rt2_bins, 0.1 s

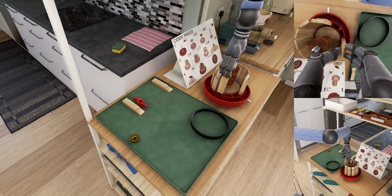R 717 -428 198, -1 2 -100, -28 96 3, 5, tips 0 -14 176, 15 14 177, -15 13 178. Base. Camera 295 295 736, 61 -38 -69, -53 -85 -1

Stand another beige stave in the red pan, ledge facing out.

0 128 128 127 128 128 128 255 128 128 128 128 128 128 128 128 128 128 128 128
